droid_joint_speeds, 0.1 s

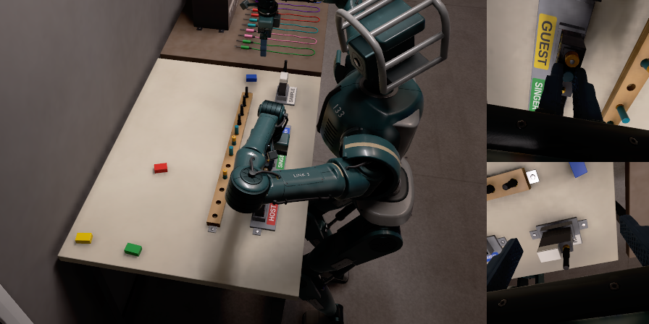R joints 141 78 -125 107 -76 101 -152, 379 -409 1055, 0 0 -100, 0 -100 0, 110. L joints 106 33 -98 132 -81 81 7, 298 83 965, 1 -1 -100, 100 0 1, 13. Torso joints 368. Base. Camera 217 989 1995, 11 -65 -75, -98 -18 1

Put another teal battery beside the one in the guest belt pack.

[-0.02, 0.00, 0.00, 0.07, 0.01, -0.03, 0.07, 0.36, 0.00, 0.00, 0.00, 0.01, -0.01, 0.00, 0.01, 0.79, -0.001, 0.000, 0.000, 0.00]
